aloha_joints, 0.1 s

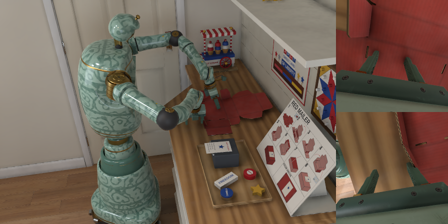R joints 87 52 -95 116 106 -70 -8, 434 -144 40, 1 39 -92, 100 -2 0, 70. L joints 107 8 -125 76 106 -62 89, 593 50 17, 27 0 -96, 1 -100 0, 63. Torso joints 277. Base. Camera 266 -1676 1072, 2 85 -53, 99 -7 -8
[1.863, 0.133, -2.178, 1.333, 1.845, -1.085, 1.555, 0.57, 1.520, 0.913, -1.652, 2.031, 1.845, -1.219, -0.137, 0.63, 0.277, 0.000, 0.000, 0.000]

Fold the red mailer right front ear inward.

[1.837, 0.128, -2.182, 1.315, 1.843, -1.075, 1.540, 0.57, 1.538, 0.787, -1.639, 1.857, 1.909, -1.237, -0.189, 0.59, 0.276, 0.000, 0.000, 0.000]
